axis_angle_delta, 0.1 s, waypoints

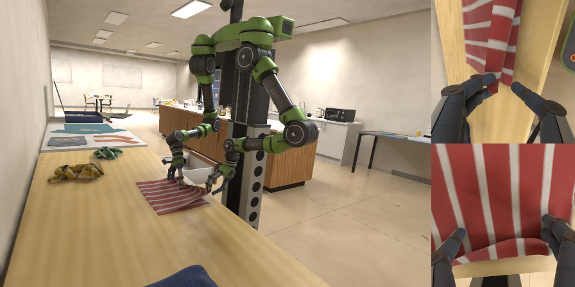R 287 -72 826, 7 -1 -100, -1 -100 1, 117, tips 0 -68 145, 12 67 147, -12 66 146. L 200 153 858, 70 -1 -72, -72 0 -70, 24, tips 0 21 146, 12 -20 147, -12 -20 147. Base. Camera 784 1032 1309, -54 -81 -21, -84 54 7

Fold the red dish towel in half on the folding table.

right position: -2.1 -0.2 -0.3; rotation: -0.48 -0.86 -0.17 0.4; gripper: 11.8; thumb: 0.0 0.0 0.0; index: 0.0 0.0 0.0; middle: 0.0 0.0 0.0
left position: 0.0 -0.1 0.0; gripper: 2.4; thumb: 0.0 0.0 0.0; index: 0.0 0.0 0.0; middle: 0.0 0.0 0.0
base: -0.1 0.0 0.0
